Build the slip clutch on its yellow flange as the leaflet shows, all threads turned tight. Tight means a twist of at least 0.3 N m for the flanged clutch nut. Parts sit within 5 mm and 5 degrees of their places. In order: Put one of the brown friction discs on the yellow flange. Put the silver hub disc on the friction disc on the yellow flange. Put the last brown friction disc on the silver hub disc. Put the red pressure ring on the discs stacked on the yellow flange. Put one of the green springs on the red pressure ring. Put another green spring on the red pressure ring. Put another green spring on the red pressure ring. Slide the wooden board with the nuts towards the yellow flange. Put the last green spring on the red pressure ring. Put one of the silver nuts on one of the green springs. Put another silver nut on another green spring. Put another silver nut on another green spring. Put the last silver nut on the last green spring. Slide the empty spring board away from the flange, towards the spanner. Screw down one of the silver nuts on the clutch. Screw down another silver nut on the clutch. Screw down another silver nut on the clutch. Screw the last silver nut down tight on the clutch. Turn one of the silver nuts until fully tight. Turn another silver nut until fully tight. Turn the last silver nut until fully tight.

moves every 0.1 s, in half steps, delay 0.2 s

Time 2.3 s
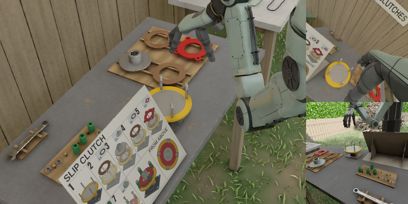C544 R520707524500600500411500545115t519487648i527625649m505626650r484626645e561712457

hold
B500500499
B500500495
B500500490
B500500485
B500500480
B500500475
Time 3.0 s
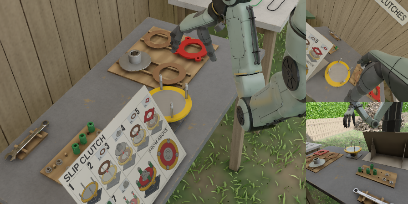C544 R522707525500600500412500547115t519487648i527625649m505626650r484626645e562712458

R502500500 B500500471
B500500467
B500500462
B500500458
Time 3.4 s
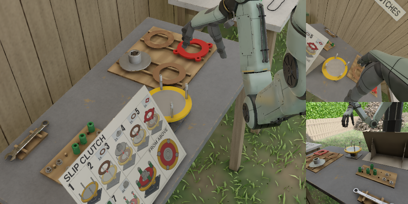C544 R532707530500600500415500553115t519487648i527625649m505626650r484626645e567712459

B500500455
B500500451
B500500448
R502500500 B500500445
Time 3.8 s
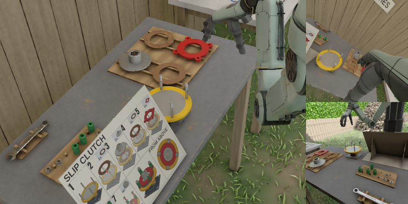C544 R550707536500600500423500563115t519487648i527625649m505626650r484626645e576712462

B500500442
B500500439
B500500437
B500500435
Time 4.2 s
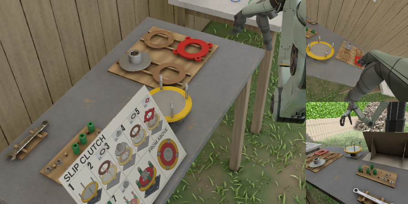C544 R575707541500600500434500576115t519487648i527625649m505626650r484626645e588712463

R500498500 B500500433
B500500432
R500500500 B500500432
B500500431
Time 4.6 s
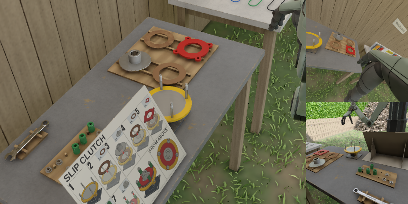C544 R605707541500600500451500587115t519487648i527625649m505626650r484626645e602712462

B500500430
B500500430
B500500431
B500500432
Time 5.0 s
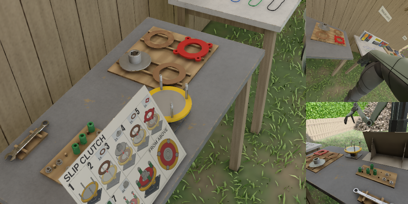C544 R637707534500600500471500596115t519487648i527625649m505626650r484626645e617712458

B500500433
B500500434
B500500436
B500500439
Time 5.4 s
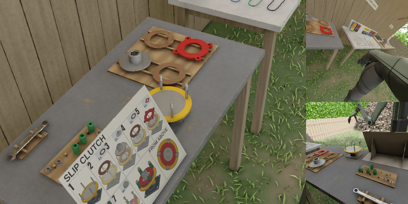C544 R666707521500600500492500600115t519487648i527625649m505626650r484626645e630712451

B500500441
B500500443
B500500446
B500500450
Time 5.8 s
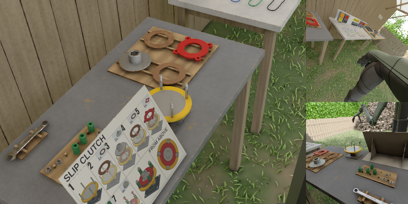C544 R689707504500600500511500599115t519487648i527625649m505626650r484626645e641712442

B500500453
B500500457
B500500461
B500500465
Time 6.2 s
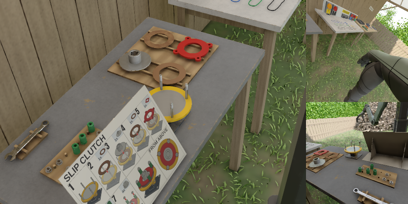C544 R705707487500600500526500596115t519487648i527625649m505626650r484626645e648712434

R498500502 B500500469
B500500474
B500500479
B500500483
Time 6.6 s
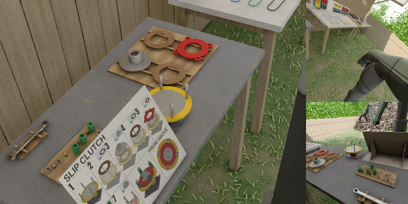C544 R715707474500600500537500593115t519487648i527625649m505626650r484626645e652712427

B500500488
B500500493
hold
R498500502 B504500502
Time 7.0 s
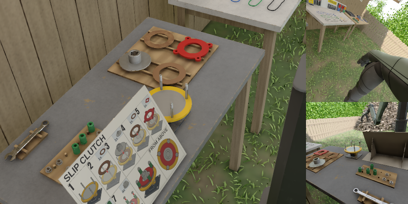C544 R719707467500600500542500591115t519487648i527625649m505626650r484626645e654712424

B511500508
B519500513
R503502506 B526500518
B533501523
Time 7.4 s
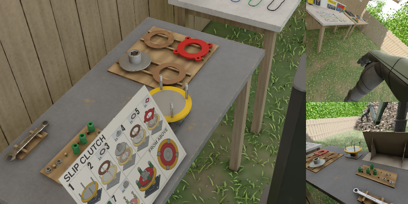C544 R719707469500600500542500591115t519487648i527625649m505626650r484626645e654712426

R500500504 B538501527
B544501529
B549501532
B553502536
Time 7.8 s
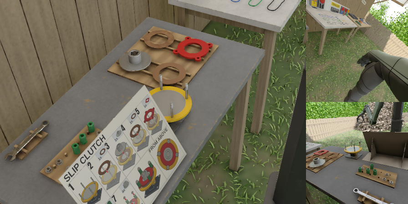C544 R720707491500600500535500594115t519487648i527625649m505626650r484626645e657712443

B557502538
B559502539
B561502540
B562503542
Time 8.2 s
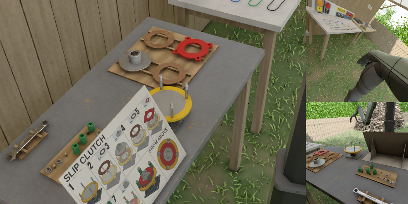C544 R717707526500600500525500597115t519487648i527625649m505626650r484626645e660712472

R498500500 B563503542
B562503540
B559502538
B557502537
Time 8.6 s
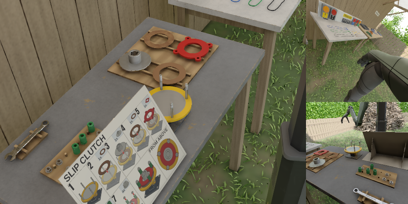C544 R708707567500600500512500599115t519487648i527625649m505626650r484626645e660712506

B554502536
B550502534
B545502529
B540501525
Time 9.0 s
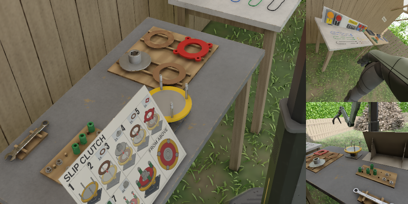C544 R696707604500600500500500600115t519487648i527625649m505626650r484626645e655712537

B534501521
B527501518
R501498494 B520501513
R502498496 B513501508
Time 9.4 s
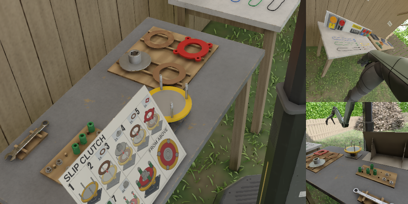C544 R685707629500600500492500600115t519487648i527625649m505626650r484626645e650712559

hold
hold
hold
hold
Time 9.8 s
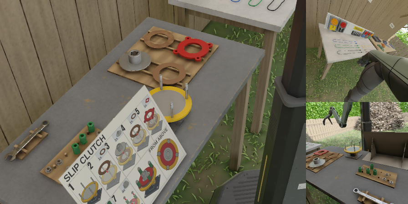C544 R681707637500600500489500599115t519487648i527625649m505626650r484626645e648712566

hold
hold
hold
hold
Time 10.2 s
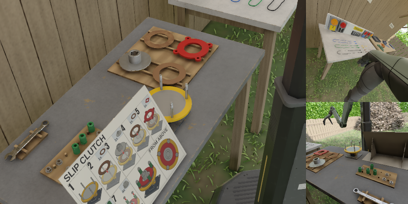C544 R681707637500600500489500599115t519487648i527625649m505626650r484626645e648712566

hold
Ri499500500m500496500
Ri497500500m500472496r500482501
Ri494500500m501440475r500449490
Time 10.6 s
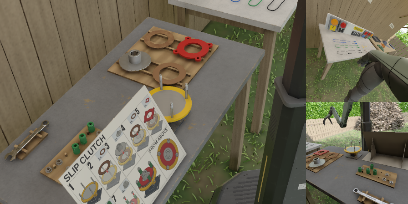C544 R681707637500600500489500599115t519487648i527625649m505626650r484626645e648712566

Ri494500499m502438453r502426457
Rm502459449r503443438
Ri498501499m502484468r503474446
hold
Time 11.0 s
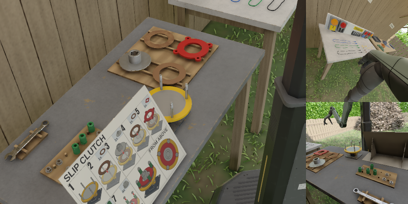C544 R681707637500600500489500599090t519487648i522624649m506568626r484574634e648712566

Rm501498493
R498500500t500501500i499501500
R482508504500496500500t500504501i499497500m500500496
R463518509500492500500t500507501i500494500
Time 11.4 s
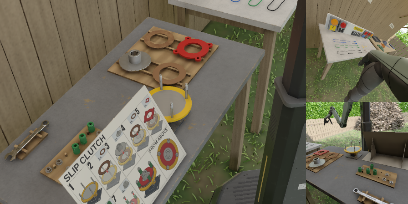C544 R681707637500600500489500599080t520487647i520620650m508553594r487548580e648712566

R437530513500486500500t500510501i500491500
R413540516500482500500t500511500i500490499
R397544513500478500500t500511500i500490500
R390546505500478500500t500511500i500490497
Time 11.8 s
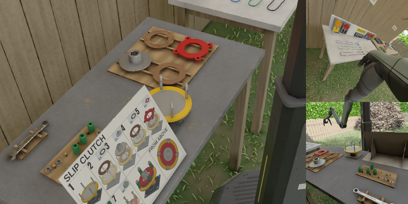C544 R673711639500600500483500599070t520494649i520613650m508553590r487548580e643715565

R387546498500478502500t500510499i500490491
R387544490502478502500t500510494i501489485
R386542480500480502500t501511486i502490483
R387540472500482502500t501511482i501497492
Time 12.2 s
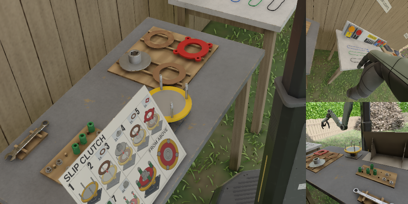C544 R649721640500600500467501594049t520508649i520599647m508553590r487548580e629721560

R390538461500482502500t501505489i501497495
R392534455500484502500t501504492
R393532449500486502500t500505499i500496499m500500499r500501499
R393532445500486502500t500499500i500500499m500499500r500501500
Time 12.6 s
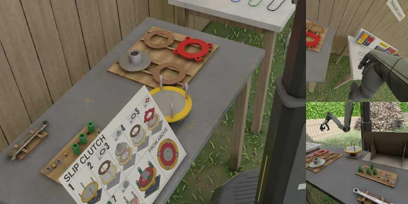C544 R624730635501600500454500589031t521521632i521591632m508553590r487548580e617726549

R395532445500486502500t500501499i500499500m500499500
R395530445500486502500t501507498i502491497m500500498r500500498
R397528445500486502500t500500499i500499500m500501500r500499500
R399530446500486502500t501500499i500502500
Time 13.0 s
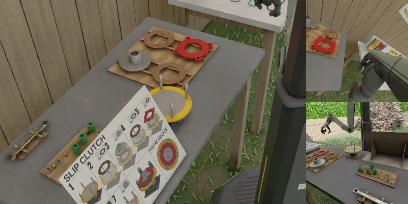C544 R600737623501600500444500583028t521523631i522588630m508552590r487549580e608729532

R403530448500488502500t500497500r500500501
R407528450500488502500
R410526454500488502500
R410526456500488502500
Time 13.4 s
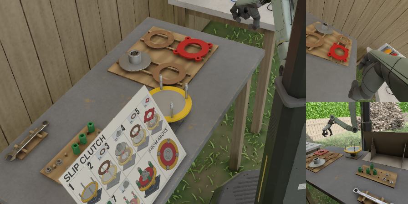C544 R578744612501600500436501577027t522525629i522587630m508553589r487548580e608729517

R410526454498488504500
R412526453498488504500
R412526455500488502500
R410526454500488502500
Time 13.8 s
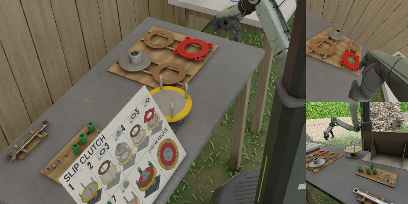C544 R558750601501600500429501571027t522524629i522588630m508553589r487548580e613728512

R408526454500488502500
R406526452500488502500
R397528449498488504500
R397532449498486504500
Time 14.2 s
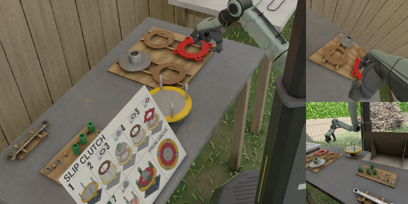C544 R538756591501600501423501564027t522524629i522588630m508553589r487548580e617728515

R406536454500486502500
R427538464500488502500
R456540480498492502500
R483536491498494502500
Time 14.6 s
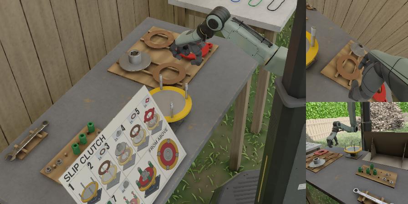C544 R516763580501600501417500556027t522524629i522588630m508553589r487548580e613729522

R496518498
hold
hold
hold
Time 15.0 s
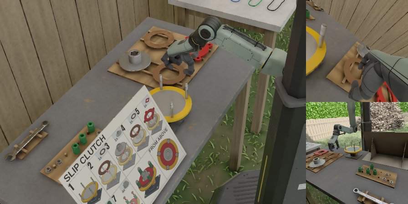C544 R510770577500600500414500551027t522524629i522588630m508553589r487548580e612729523

hold
R507506507500502500500
R511514513
R511522513498502500500
R509528509
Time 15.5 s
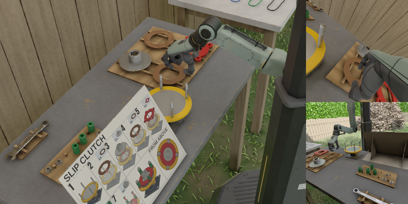C544 R511770578500600500414500552027t522524629i522588630m508553589r487548580e612729523

R506532503500502500500
R502534500
R500530500
R500522500t500502500i500499501
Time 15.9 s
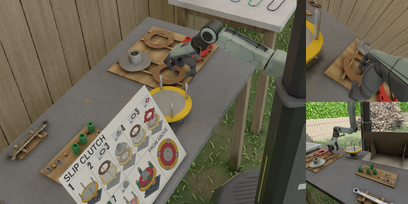C544 R513776580500600499415501553027t522524629i522588630m508553589r487548580e613729522

R500510500t500505500i500496501
hold
Rt500504500i500495500
Ri501495500
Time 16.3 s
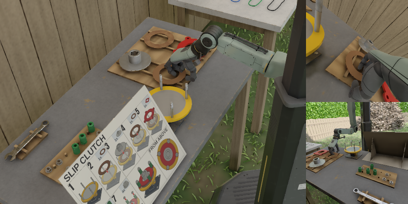C544 R513781579500600499415500553025t522526629i522587631m508553589r487548580e614729522

Rt500502500i501495500
Rt500502500i501495500
Rt500503500i500495500
Rt500503500i500495500
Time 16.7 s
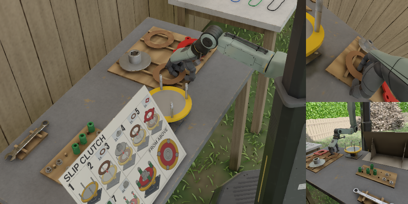C544 R513781579500600500415500553018t522530629i523581631m508553589r487548580e614729522

Rt500503500i500495500
Rt500503500i501495500
Rt500500499i500498499
Rt501502498i501497498m500499498r500500498
